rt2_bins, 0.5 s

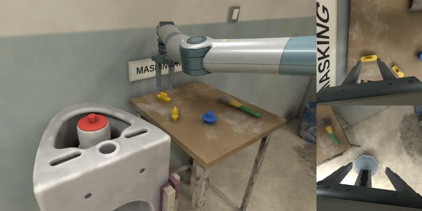R 361 -17 322, 0 0 -100, 0 -100 0, 128. L 586 699 83, 1 -1 -100, -67 -75 0, 59. Base. Camera -358 769 476, 88 -4 -47, -3 -100 2

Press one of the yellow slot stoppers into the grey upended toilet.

0 128 128 128 128 128 128 0 128 130 98 130 128 128 137 128 128 128
